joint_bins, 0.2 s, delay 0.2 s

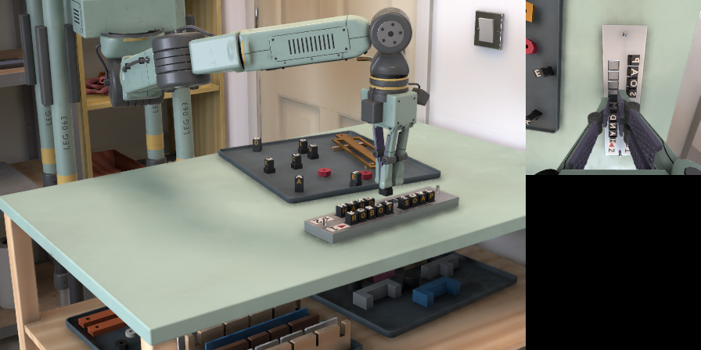R joints 7 106 -88 65 -76 98 -43, 784 281 70, 0 0 -100, 98 21 0, 12. Torso joints 528. Base. Camera 2009 -460 534, -88 37 -31, 39 92 -2

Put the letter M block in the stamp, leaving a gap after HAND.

129 126 127 130 127 126 129 18 128 128 128 128
